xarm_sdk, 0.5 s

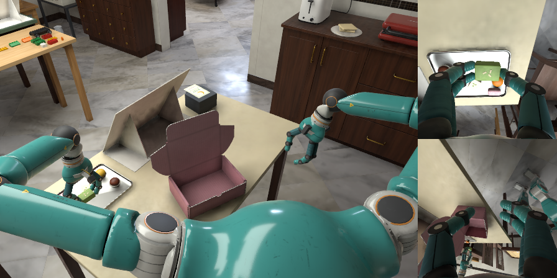R 502 -202 162, 1 38 -93, -90 -40 -18, 44, tips 0 -31 145, 12 30 147, -12 30 147. L 431 497 108, 0 1 -100, -70 71 0, 40, tips 0 29 145, 12 -28 147, -12 -28 147. Base. Camera -262 170 897, 76 -8 -64, -10 -100 1
right.set_servo_cartesian([501.7, -202.2, 162.3, -169.2, 19.4, -62.2])
right.set_gripper_position(296)
right.move_thumb(0.0, -30.8, 145.2)
right.move_index(11.5, 30.4, 146.5)
right.move_middle(-11.5, 30.2, 146.5)
left.set_servo_cartesian([431.3, 496.5, 108.0, 179.7, 0.2, -135.6])
left.set_gripper_position(267)
left.move_thumb(0.0, 28.8, 145.1)
left.move_index(11.5, -27.9, 146.6)
left.move_middle(-11.5, -27.9, 146.5)
base.move(0.0, 0.0, 0.0)

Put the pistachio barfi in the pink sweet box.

right.set_servo_cartesian([501.6, -202.2, 162.3, -169.2, 19.4, -62.2])
right.set_gripper_position(298)
right.move_thumb(0.0, -30.3, 145.1)
right.move_index(11.5, 30.5, 146.5)
right.move_middle(-11.5, 30.4, 146.5)
left.set_servo_cartesian([427.1, 431.8, 121.5, 179.8, 1.0, -150.2])
left.set_gripper_position(166)
left.move_thumb(0.0, 20.1, 143.2)
left.move_index(11.5, -20.3, 144.5)
left.move_middle(-11.5, -21.4, 144.4)
base.move(-0.1, -0.1, 0.0)
